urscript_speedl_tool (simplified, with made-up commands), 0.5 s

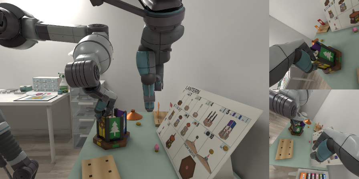R 39 87 328, 0 100 0, 19 0 98, 3, tips 22 41 153, 24 75 155, 9 54 93. L -135 232 604, -25 92 30, -50 15 -85, 5, tips 22 -39 153, 24 -76 155, 9 -53 91. Base. Camera 371, 0 18 98, 100 -2 0

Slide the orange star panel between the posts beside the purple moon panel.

right: speedl(in_tool([0.000, 0.000, 0.000, 0.00, 0.00, 0.00]), a=5)
right: rq_move(247)
right: set_thumb([0.000, 0.000, 0.000])
right: set_index([0.000, 0.000, 0.000])
right: set_middle([0.000, 0.000, 0.000])
left: speedl(in_tool([0.086, -0.079, -0.122, 0.11, 0.05, 0.29]), a=5)
left: rq_move(237)
left: set_thumb([0.000, 0.006, 0.000])
left: set_index([-0.002, -0.006, 0.000])
left: set_middle([0.000, -0.002, 0.003])
set_base([0.000, 0.000, 0.000])
